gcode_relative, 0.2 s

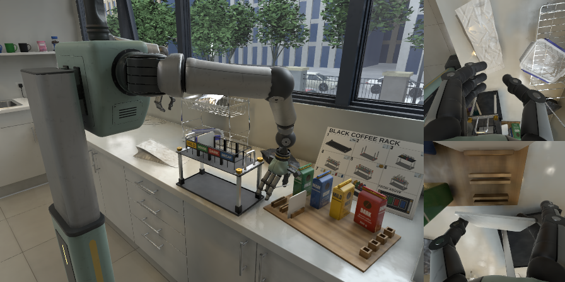R 564 -356 81, 1 11 -99, -99 11 0, 89, tips 0 -59 145, 23 86 141, 0 49 146, -23 84 142. L 570 411 312, 0 -1 -100, 98 -19 0, 28, tips 0 24 145, 23 -22 146, 0 -22 147, -23 -22 147. Base. Camera -325 -874 661, 66 67 -34, 71 -71 -2

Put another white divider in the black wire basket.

T1 G91 G1 X-0.2 Y-1.1 Z10.9 A0.0 B0.0 C0.0 S74.9
T1 M100 (index) 0.0 -6.0 3.0
T1 M100 (ring) 0.0 -3.6 1.8
T2 G91 G1 X0.8 Y-9.7 Z2.0 A-0.8 B-0.6 C-1.5 S28.2
